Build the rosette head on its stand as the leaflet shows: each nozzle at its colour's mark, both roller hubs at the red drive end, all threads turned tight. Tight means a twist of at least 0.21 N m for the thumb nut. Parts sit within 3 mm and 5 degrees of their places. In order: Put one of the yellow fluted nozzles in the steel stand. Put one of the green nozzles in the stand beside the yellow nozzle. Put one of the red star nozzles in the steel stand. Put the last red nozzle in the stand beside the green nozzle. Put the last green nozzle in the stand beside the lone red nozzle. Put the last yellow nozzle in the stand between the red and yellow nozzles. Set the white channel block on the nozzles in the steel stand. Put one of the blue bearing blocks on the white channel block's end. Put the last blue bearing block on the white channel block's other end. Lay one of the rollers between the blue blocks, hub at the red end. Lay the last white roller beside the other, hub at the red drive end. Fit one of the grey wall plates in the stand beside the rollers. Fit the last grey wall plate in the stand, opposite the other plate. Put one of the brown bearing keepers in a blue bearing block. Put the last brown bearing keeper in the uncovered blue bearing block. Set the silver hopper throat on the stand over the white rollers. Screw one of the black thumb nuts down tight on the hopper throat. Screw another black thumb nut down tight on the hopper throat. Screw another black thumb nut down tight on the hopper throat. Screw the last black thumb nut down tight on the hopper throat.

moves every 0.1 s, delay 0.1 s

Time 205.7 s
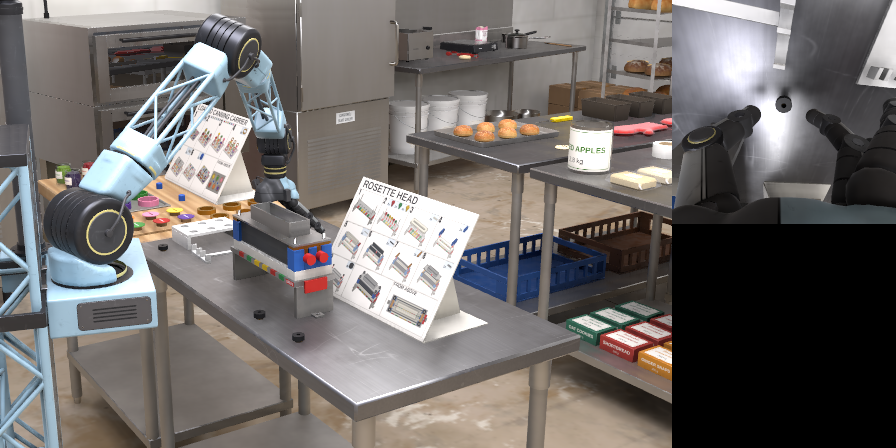C517 R458696867500600500581500558056t500459676i530624657m500538678r470624657e439555778

R500519499t500508499i500497503m500488498r500497502e506510505
R500512500t500501500i500501500m500498500r500500499
R500505499t500505500m500496500r500501499
Rt500502500i500501499m500497500
Rt500512498i500496504m500482495r500498502
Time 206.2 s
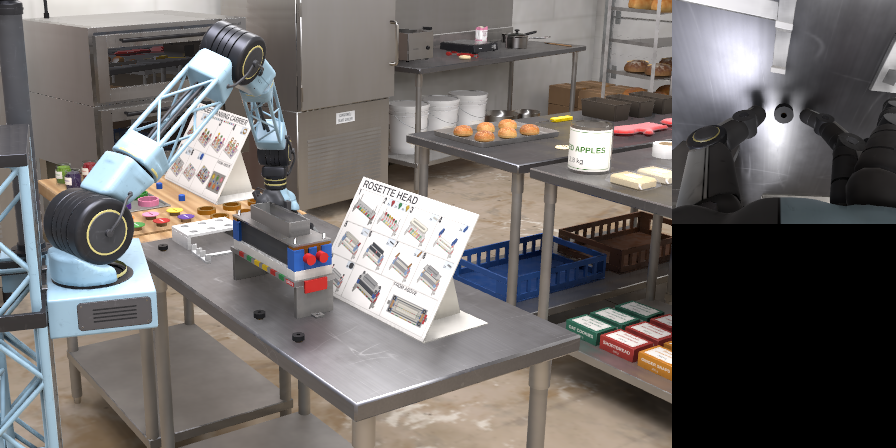C517 R457701867500600500581500558044t500464676i530625657m500532678r470625657e441558780

Rt500501500i500500499m500499500r500500501
Rt500501501i500501499m500504501
R500500500
hold
R501500500
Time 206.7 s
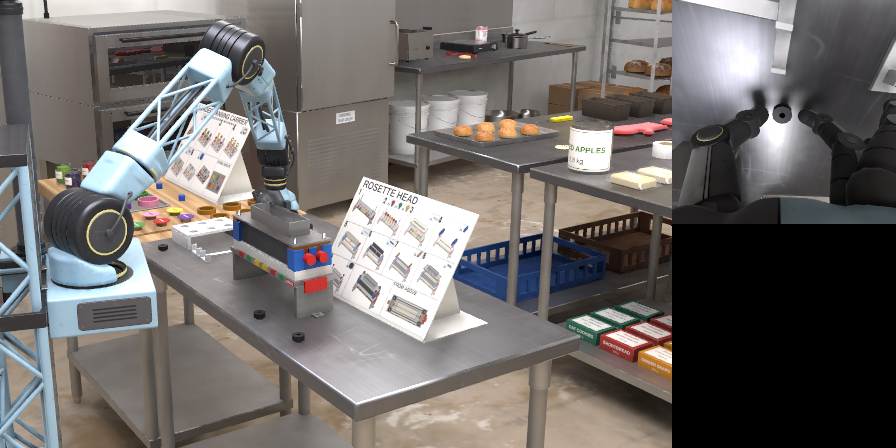C517 R457701867500600500581500558041t500466676i530625656m500531678r470624657e441558780

hold
hold
hold
R500490500
R500480500
R499474499
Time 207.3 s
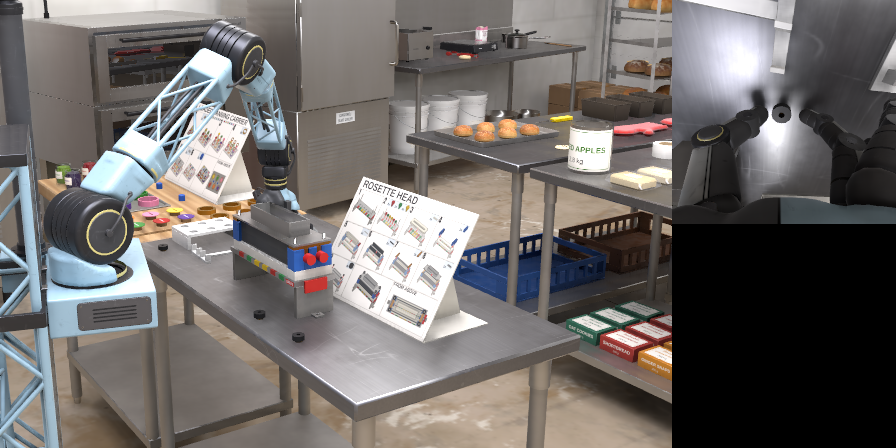C517 R458699868500600500581500558042t500466676i530625657m500531678r470624657e440556779

R498480498
R498499499
R499518499
R500525500
R500519500
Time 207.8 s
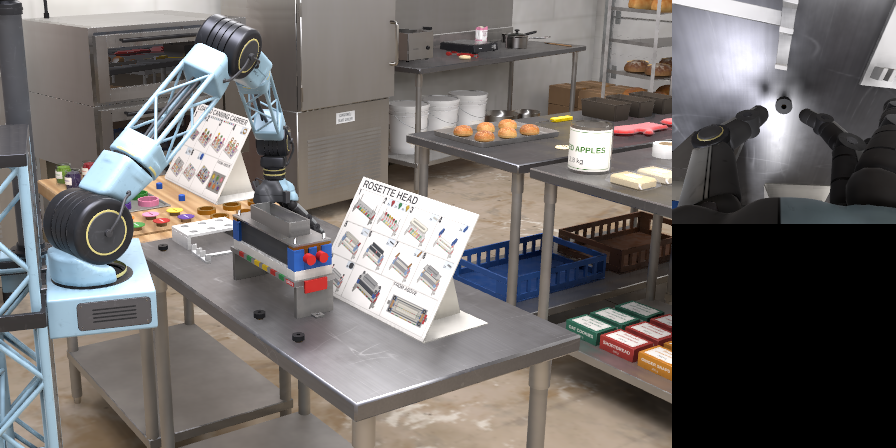C517 R457696867500600500581500558042t500466676i530625656m500531678r470624657e439555778

R500509500
hold
hold
hold
hold
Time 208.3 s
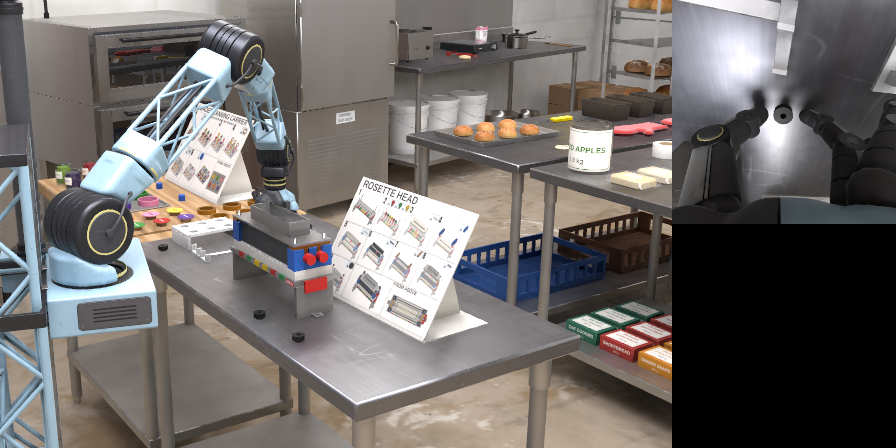C517 R457701867500600500581500558042t500466676i530625657m500531678r470624657e440558780

Rt500504500m500497500
Rt500508500m500493500
Rt500511500m500490500
Rt500511500m500488500
Rt500504499i500499501m500496499r500499501
Rt500506498i500494505m500491497r500495504
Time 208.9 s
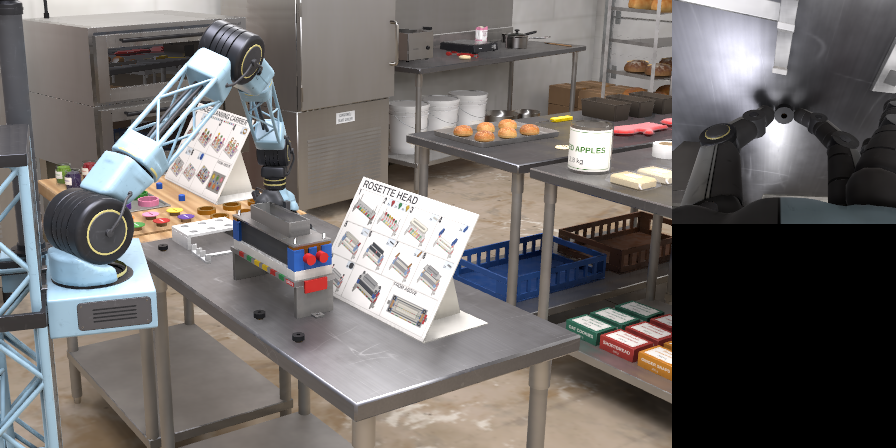C517 R457701867500600500581500558024t500475677i530625657m500523679r470624657e440558780

Rt500509496i500493506m500486494r500493506
Ri500493506r500493506
R500494500t500510497i500492506m500485495r500492506
R500484500i500492506r500492506
R500468500i500492506r500492506
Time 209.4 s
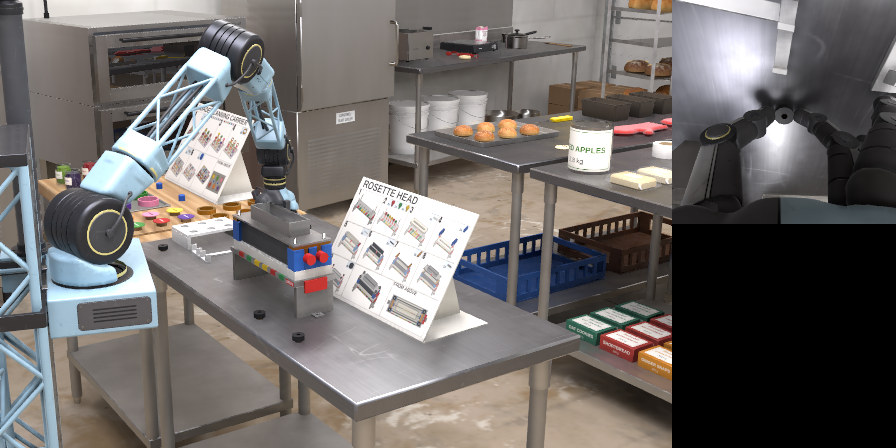C517 R457699867500600500581500558022t500476676i530614665m500522678r470614666e439556779

R500451499i500492505r500492505e494478480
R500437497500499500500i500492505r500492505
R501430493i500492505
R502429486i500492505r500494503
R504432477500499500500
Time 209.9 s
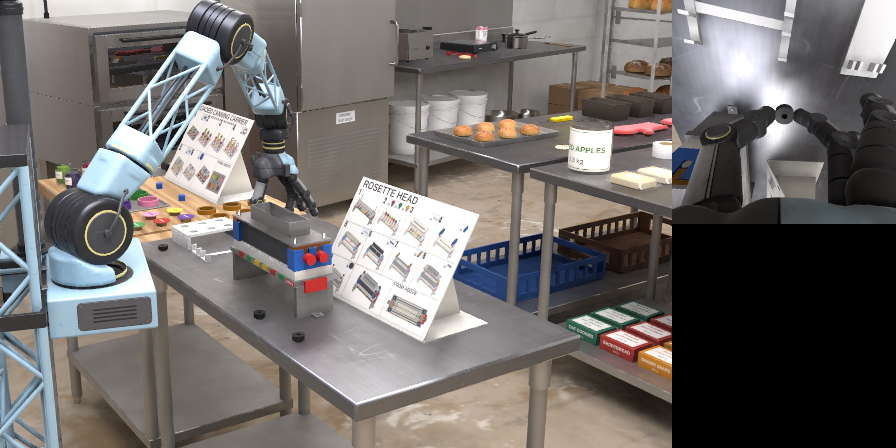C517 R457669865500600500581499559022t500477676i530603673m500522678r470604672e433542767

R507438464499498501500i500496502r500495503
R509445453499498501500r500495502
R511455444499498501500
R512464437499498500500i500499500e479470448
R513472433499498501500i500498501r500497501
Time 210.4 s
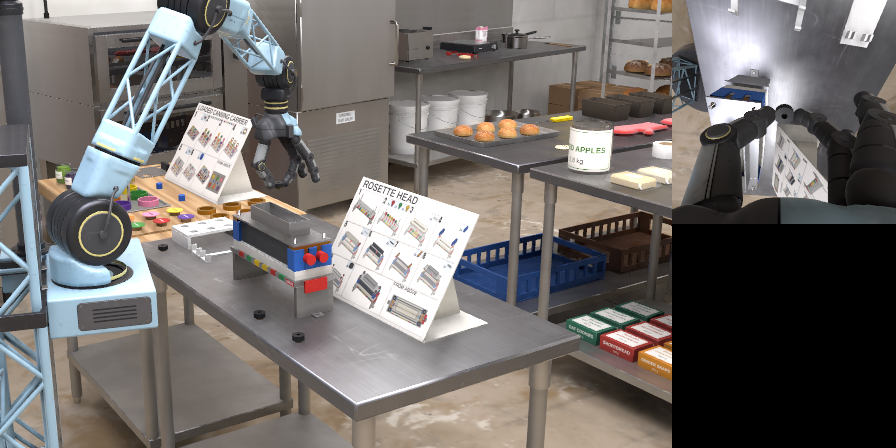C517 R462644841501600501579499561022t500477676i530599675m500522678r470596675e423525743

R513479430499498501500
R513486429499497501500i500497501
R513491427
R514496427499498500500
R514500427499498500500
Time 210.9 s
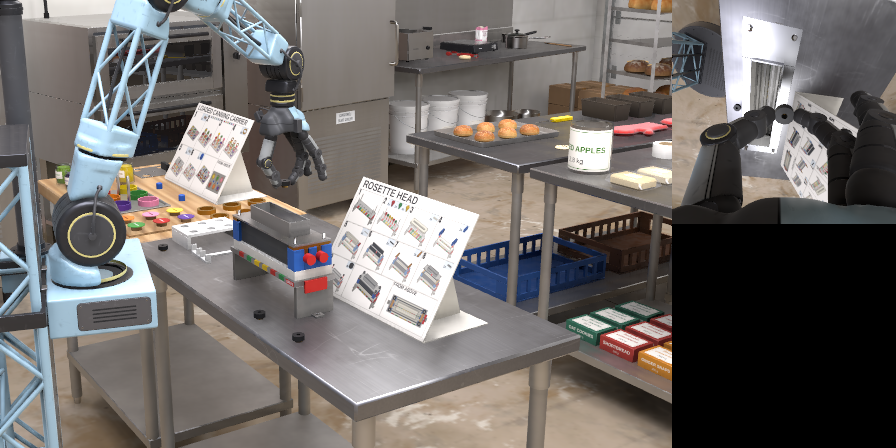C517 R468637806501600501576499564022t500477676i530595676m500522678r470595676e406515722

R513506428
R514511429498498501500
R513519434
R511528443499499500500
R507531459
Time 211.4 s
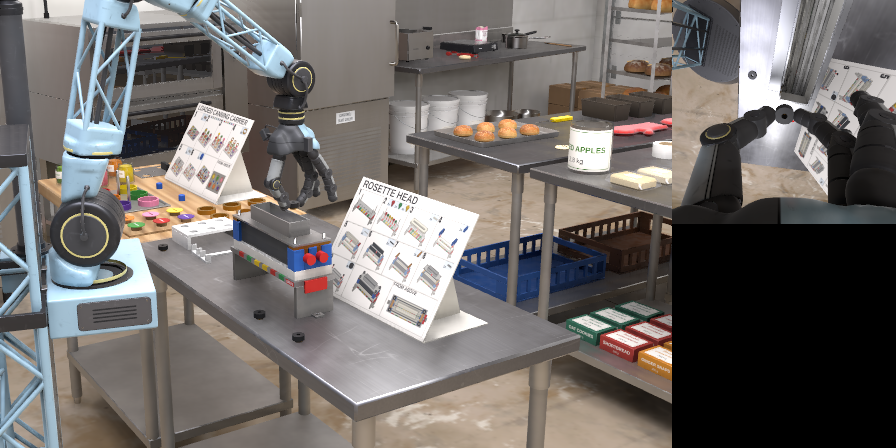C517 R473642775500600501574500567022t500477676i530595676m500522678r470594676e396512715

R504528478499499500500
R502519492
hold
R500502499
hold
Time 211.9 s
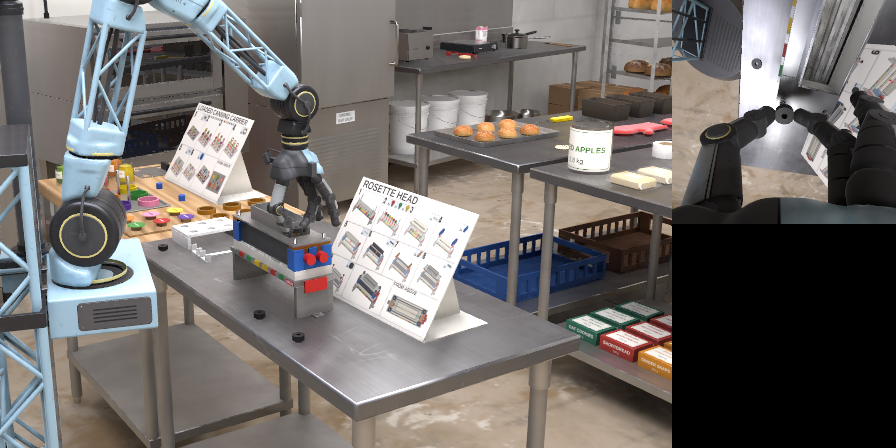C517 R475652767500600500574500567022t500477676i530595676m500522678r470594676e400512713

hold
hold
R499502500
R499504499
R499506499
R499506499
